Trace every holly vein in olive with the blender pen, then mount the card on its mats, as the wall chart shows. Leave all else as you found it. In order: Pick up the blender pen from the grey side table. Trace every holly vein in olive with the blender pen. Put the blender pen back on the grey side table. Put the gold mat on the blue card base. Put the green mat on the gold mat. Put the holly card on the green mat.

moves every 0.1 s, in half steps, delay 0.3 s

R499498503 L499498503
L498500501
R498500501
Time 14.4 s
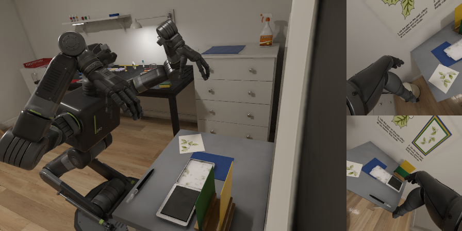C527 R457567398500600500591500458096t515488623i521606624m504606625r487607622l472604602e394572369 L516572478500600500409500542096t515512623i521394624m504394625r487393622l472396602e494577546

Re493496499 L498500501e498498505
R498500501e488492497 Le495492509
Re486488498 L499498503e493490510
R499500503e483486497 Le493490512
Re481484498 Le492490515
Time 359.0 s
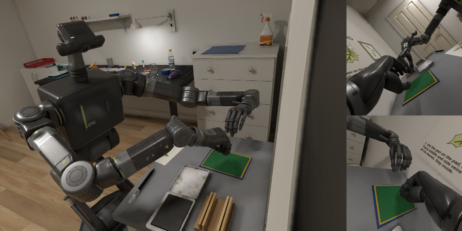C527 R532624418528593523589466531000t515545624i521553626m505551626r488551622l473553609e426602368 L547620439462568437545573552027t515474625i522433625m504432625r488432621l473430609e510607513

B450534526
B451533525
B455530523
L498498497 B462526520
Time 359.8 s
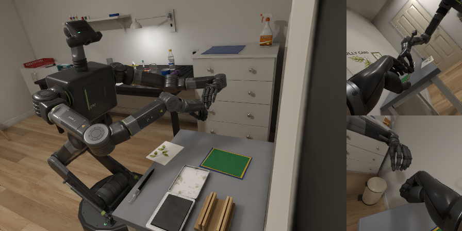C527 R519623484525593526583466544000t515545624i521553626m505551626r488551622l473553609e423602419 L532619508471567432537573557027t515474625i522433625m504432625r488432621l473430609e485607573

hold
hold
hold
hold
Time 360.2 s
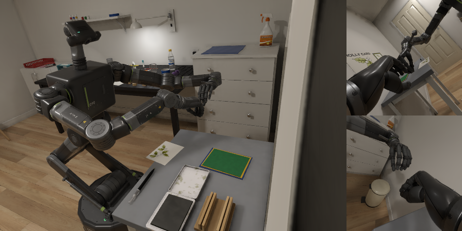C527 R517624492524593527583466545000t515545624i521553626m505551626r488551622l473553609e421602425 L529619515473568432536573558027t515474625i522433625m504432625r488432621l473430609e481607580

hold
hold
hold
hold
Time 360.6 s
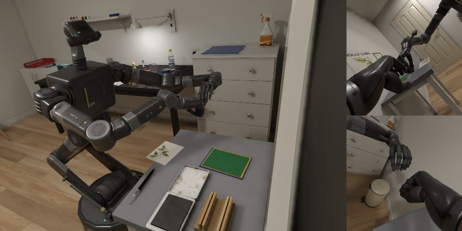C527 R517624492524593527583466545000t515545624i521553626m505551626r488551622l473553609e422602425 L529619515472568432536573558027t515474625i522433625m504432625r488432621l473430609e481607580

hold
Lt500501500i500498501
Lt500508501i499490502m500508495r500504499
Lt499521502i496477502m501519480r501517488l503511496
Lt500531499i495469498m502521465r502529466l505525483
Lt500528497i495474496m502514460r502523456l506530461
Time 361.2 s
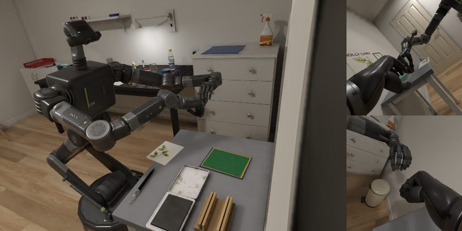C527 R517624492524593527583466545000t515545624i521553626m505551626r488551622l473553609e422602425 L529619515472568432536573558028t515474625i522432626m504432625r488432621l473430609e481607580

Lt500518497m501505476r501508463l504517461
Lt500508498m500502490r500500483l501504472
Lm500500495r500498494
Lr500499496
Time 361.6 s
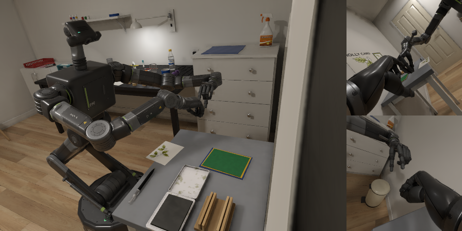C527 R517624492524593527583466545000t515545624i521553626m505551626r488551622l473553609e422602425 L529619515472568432536573558062t515504625i516399625m506456588r489461587l478457588e481607580

R497496481499506503500t501506498i499495498m500499499r500501500l500501500 L493498495507496501500t500490501i500505501
R497496441497520508500t501496500i500503500m499507500r499509501l499508501 L484500486519488502500t500488502i500510502m500500499l500500499
R497494407497530511500t500482501i500513500m499520502r500518501l499513501 L474500480529480503500t500488501i500512501
R497492394497534511500t500477501i500515501m500522502r500515500l500514500 L469500475532478501500t500488500i500513500
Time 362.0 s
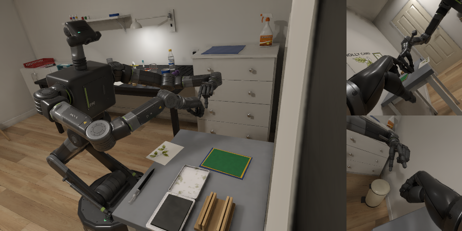C527 R517624492524593527583466545000t515545624i521553626m505551626r488551622l473553609e422602425 L529619515472568432536573558072t515512623i515394624m506457575r490460568l479461561e481607580

R498492395497534511500i500514500m500513499r501509499l501513499 L471500474532478501500t500490500i500512500
R497494394496534513500r500506499 L474500475530478502500t500490500i500512500
R499496393496536513500e486474473 L471502474530478502500t500489500i500513500
R498494395496534513500l500502500 L468504472531476500500t500490500i500512500
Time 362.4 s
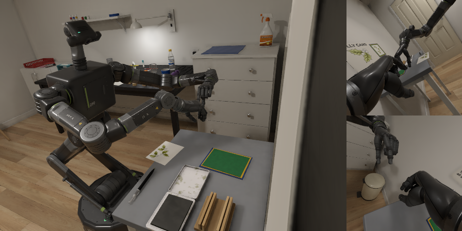C527 R517623476522595521591472530021t515530625i521564626m504568627r487566622l472566610e418600419 L526620512478578442527562573049t515497625i515409625m506457575r490460566l479461560e478609589

R498494395496534513500 L464504469529474496500t500491500i500512500
R497494394496534513500 L460504466529474490500t500491500i500505500
R499494393496536513500 L453506461527474486500t500499500i500501500
R500494394495534512500 L445510454523472484500t500496499i500506499m500500499r500500499l500499499
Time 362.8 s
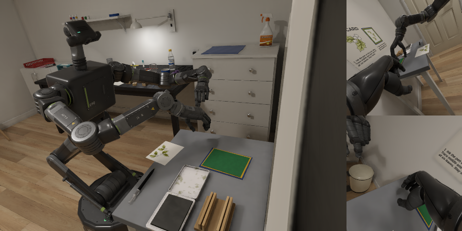C527 R517623454518597514598481508036t515521625i521572626m504572625r487572621l473574609e415596413 L521622507485589458514544589028t515484625i515425625m506457575r490460566l479461560e476608595

R500494394495534512500 L440514448520474481500t500498500i499502500m500499500r500500501l500499500
R497494394496534513500 L433514444514476475500t500498500i500501500m500499500r500500501
R497494394496536513500 L426516439509480473500t501493499i501505499m500500499r500500499l501500499e507506478
R498494395495534512500 L419520434501486475500t500498500i499500500m500501500r500500499l501500500e508520467
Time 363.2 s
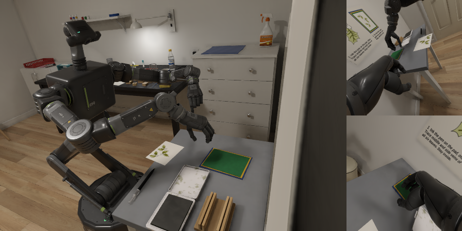C527 R517622433511599508598490484036t515521625i521572626m504572625r487572621l473575609e413592410 L513624500499597474499526597019t515478625i515431625m506457574r490460566l479461559e476604599

R500494417494528510500 L414522429495490478500i500499500r501500500
R500496455 L413524426493490481500m500500501r500500501
R498496487 L416522428491484482500i500499500
L422522435487474484500
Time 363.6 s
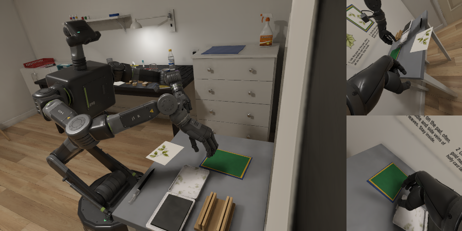C527 R517621411503600503592498461036t515521625i521572626m504572625r487572621l473575609e415587411 L499628488519596482490520597011t515472624i516435625m506457573r490460565l479461559e477606595

R496498502500500500500 L428518443483470489500
L440514452478468493500
L450512460475468495500
L457512464475468495500
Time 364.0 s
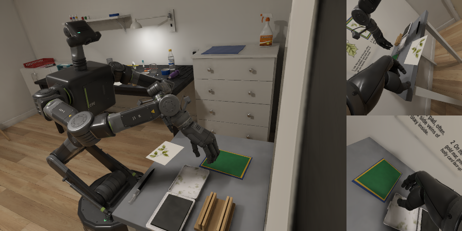C527 R517621405501600502589500455036t515521625i521572626m504572625r487572621l473575609e416586412 L483633474533592479482528594014t515473625i515433625m506457574r490460566l479460559e476618581

L459512467473470496500
R498498501 L464510473472472498500
L468510476472474498500
L470508477470474499500
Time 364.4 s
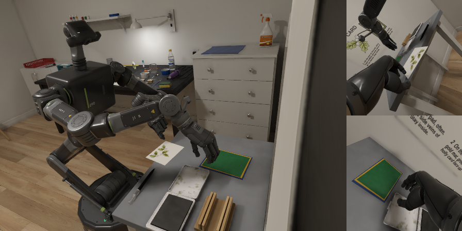C527 R517621405500600502589500455036t515521625i521572626m504572625r487572621l473575609e417585412 L473636465541587473463543582014t515473625i515433625m506457574r490460566l479460559e466633569

L471508479470476499500e442538474
L471508479470476499500e443532475
L476506483475480499500e451524478
L485502492487488500500e471514488
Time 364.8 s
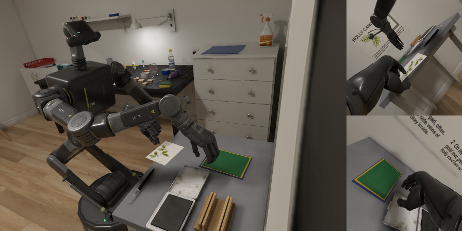C527 R517621405500600502589500455036t515521625i521572626m504572625r487572621l473575609e417585412 L466638459547581464449558564014t515473625i515433625m506457574r490460566l479460559e454644562

L496500500496496500500
hold
hold
hold
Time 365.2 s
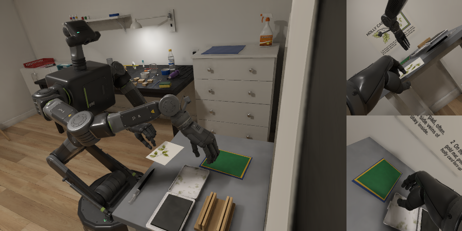C527 R517621405501600502589500455036t515521625i521572626m504572625r487572621l473575609e417585413 L462639455552575459442567547014t515473625i515433625m506457574r490460566l479460559e444649558

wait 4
R499496503 L500498504
R500496504
hold
hold
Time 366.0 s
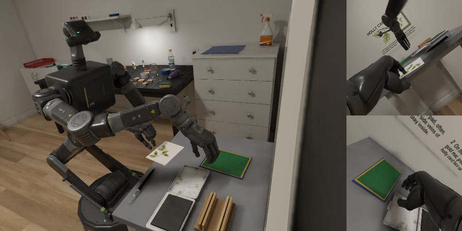C527 R517621405500600502589500455036t515521625i521572626m504572625r487572621l473575609e417585413 L462639455552574458442567546014t515473625i515433625m506457574r490460566l479460559e444649558

hold
L509500491500498500500
L517502480500494500500
L525500474
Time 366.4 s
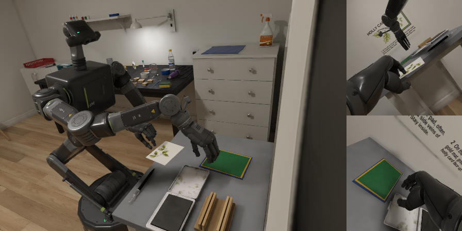C527 R517621405500600502589500455036t515521625i521572626m504572625r487572621l473575609e417585413 L462639456552574458442567546014t515473625i515433625m506457574r490460566l479460559e444649558

L528498476
L527498482
L519498488
hold
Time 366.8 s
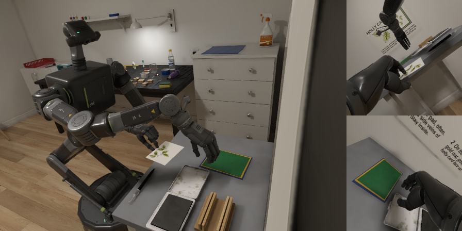C527 R517621405501600502589500455036t515521625i521572626m504572625r487572621l473575609e417585413 L465640452553575460441567545014t515473625i515433625m506457574r490460566l479460559e444648555

hold
L498498501
Lt500494500i500504500
hold
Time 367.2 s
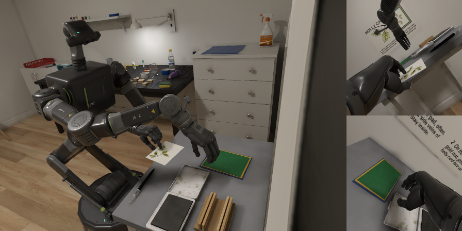C527 R517621405501600502589500455036t515521625i521572626m504572625r487572621l473575609e417585413 L469640449553574460441567545014t515473625i515433625m506457574r490460566l479460559e446647553

Lt500495500i500504500
Lt500495500i500504500
Lt500495500i500504500
Lt500495500i500504500
Lt500495500i501504500
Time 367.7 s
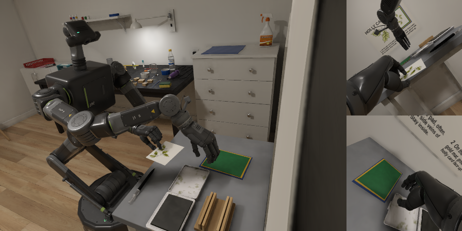C527 R517621405500600502589500455036t515521625i521572626m504572625r487572621l473575609e417585413 L469640449553574460441567545006t515468625i515437625m506457574r490460566l479460559e446647553

Lt500495500i501505500
Lt500494500i501505500
Lt500493500i501506500
Lt500493499i501507499
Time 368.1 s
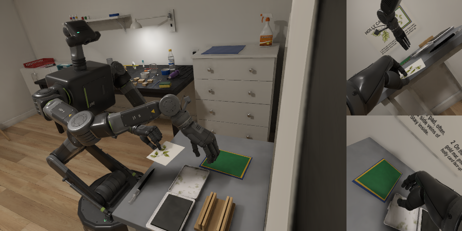C527 R517621405501600502589500455036t515521625i521572626m504572625r487572621l473575609e417585413 L469640449553574460441567545000t515462625i516441626m506457574r490460566l479460559e446647553

Lt500494499i501509498
Lt500495498
L499494503t500492498i501511497m500500498r500500498l500500498
L499464503m500500497r500500497e514490488
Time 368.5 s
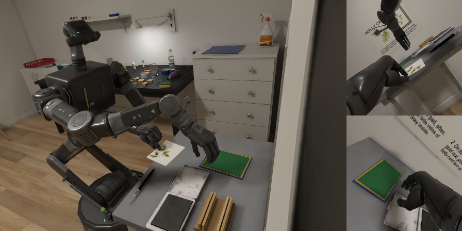C527 R517621405501600502589500455036t515521625i521572626m504572625r487572621l473575609e417585413 L469640449553574460441567545000t515458626i516443627m506457574r490460566l479460559e446647553

L499432503m500500497r500500497l500500497e522482473
L500412500m500500497r500499498e523478461
L498410501r500499498e519476459
L498412501e518474457
L499418503e517474458
